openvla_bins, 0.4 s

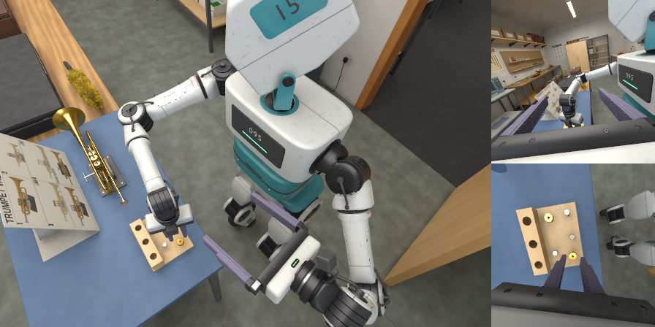R -228 241 939, -4 55 83, 95 -23 20, 35. L -24 116 578, -74 -50 46, 68 -55 48, 128. Base. Camera 995, 4 -56 -83

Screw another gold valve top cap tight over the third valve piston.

128 133 135 128 128 128 69 128 128 128 128 128 128 255 128 128 128
